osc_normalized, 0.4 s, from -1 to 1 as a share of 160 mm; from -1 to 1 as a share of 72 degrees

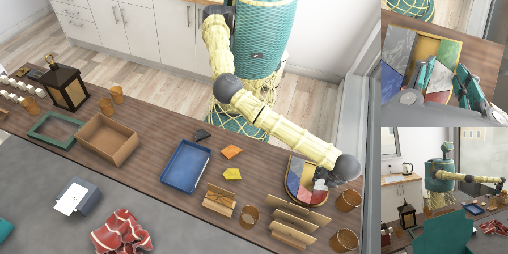R 791 255 44, -32 13 -94, 38 93 0, 51. Base. Camera 1312 -231 1002, -62 -7 -78, -8 100 -2

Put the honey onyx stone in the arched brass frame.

[0.000, 0.000, 0.000, 0.000, 0.000, 0.000, -0.17, 0.000, 0.000, 0.000]
